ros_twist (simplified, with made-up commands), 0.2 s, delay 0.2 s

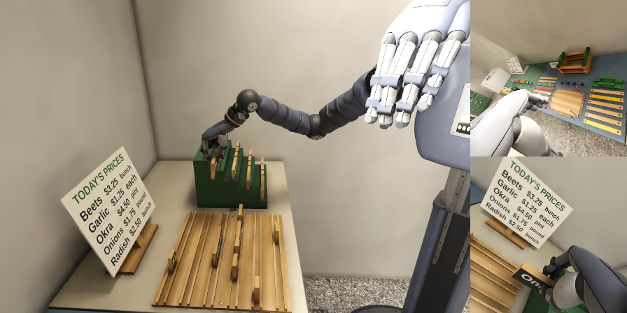R 358 -630 233, 3 -4 -100, 66 -75 5, 7, tips 15 35 124, 24 56 126, 6 57 125, -10 41 57, -22 41 51. L 505 -68 535, 0 0 -100, -100 0 0, 96, tips 15 12 123, 21 -106 124, 4 -106 125, -13 -107 122, -28 -104 102. Base. Camera 900 52 633, -62 -67 -41, -72 69 -3

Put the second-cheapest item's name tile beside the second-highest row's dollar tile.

right_twist: {linear: {x: -0.182, y: -0.134, z: 0.007}, angular: {x: -0.52, y: -0.31, z: -0.03}}
right_gripper: {position: 0.000}
right_thumb: {thumb_x: 0.000, thumb_y: 0.000, thumb_z: 0.000}
right_index: {index_x: 0.000, index_y: 0.000, index_z: 0.000}
right_middle: {middle_x: 0.000, middle_y: 0.000, middle_z: 0.000}
right_ring: {ring_x: 0.000, ring_y: 0.000, ring_z: 0.000}
right_little: {little_x: 0.000, little_y: 0.000, little_z: 0.000}
left_twist: {linear: {x: 0.000, y: 0.000, z: 0.000}, angular: {x: 0.00, y: 0.00, z: 0.00}}
left_gripper: {position: 0.096}
left_thumb: {thumb_x: 0.000, thumb_y: 0.000, thumb_z: 0.000}
left_index: {index_x: 0.000, index_y: 0.000, index_z: 0.000}
left_middle: {middle_x: 0.000, middle_y: 0.000, middle_z: 0.000}
left_ring: {ring_x: 0.000, ring_y: 0.000, ring_z: 0.000}
left_little: {little_x: 0.000, little_y: 0.000, little_z: 0.000}
cmd_vel: {linear: {x: 0.000, y: 0.000}, angular: {z: 0.00}}
